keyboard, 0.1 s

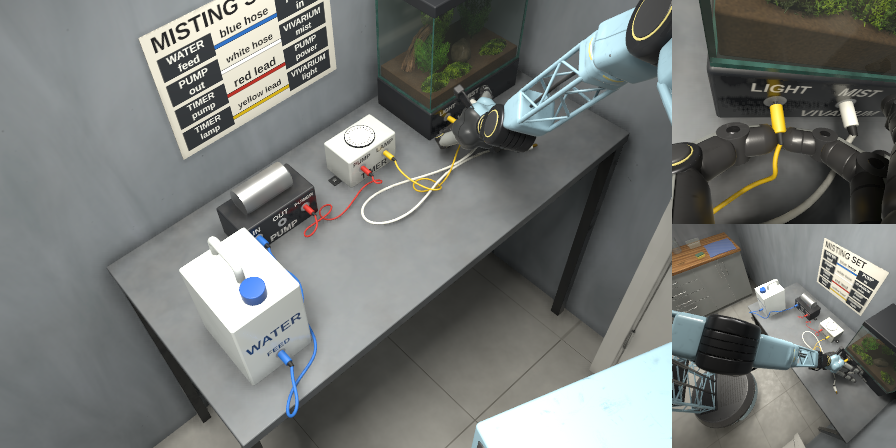R 201 1067 1147, -23 62 75, 84 -25 47, 2, tips 0 -18 158, 30 97 175, 0 8 159, -30 103 174. Camera 1106, -6 78 63, 100 8 0

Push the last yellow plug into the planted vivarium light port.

> a1 f1 w2 x2
